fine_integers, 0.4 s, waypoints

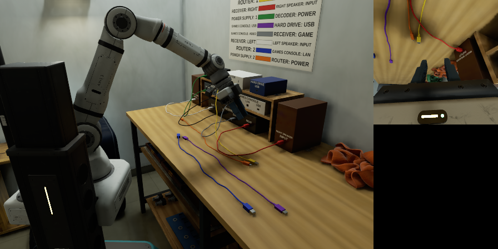R 190 -577 163, -28 -50 -82, 86 -50 1, 37. Base. Camera -763 -423 491, 93 6 -36, 5 -100 -3
18987,-57655,16282,23741,13610,-7437,3673,0,0,0

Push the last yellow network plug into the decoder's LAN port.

10458,-59812,11277,25699,10879,-8043,3673,4,-2,0
